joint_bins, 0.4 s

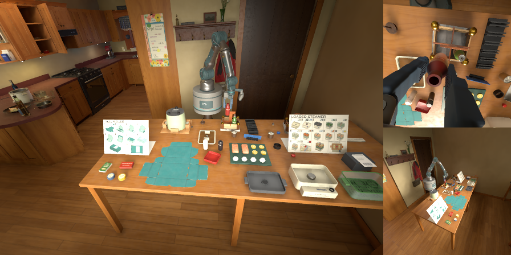R joints -36 28 125 0 27 45, 385 256 1023, 1 0 -100, 16 99 0, 40. Torso joints 318. Base. Camera 1815 210 1730, -82 -19 -55, -19 98 -7

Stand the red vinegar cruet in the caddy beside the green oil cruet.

127 155 127 128 102 129 87 128 128 128 128
